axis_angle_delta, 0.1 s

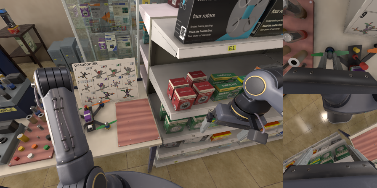R 307 -204 305, 0 0 -100, 0 100 0, 110. L 418 574 61, 0 0 -100, 44 -90 0, 17. Base. Camera 51 19 701, 68 16 -72, 23 -97 0

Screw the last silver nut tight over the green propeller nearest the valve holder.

right position: 0.0 0.0 0.0; rotation: 0.51 -0.86 -0.01 0.1
left position: -0.1 0.0 0.0; rotation: 0.00 0.01 -1.00 11.5; gripper: 0.0
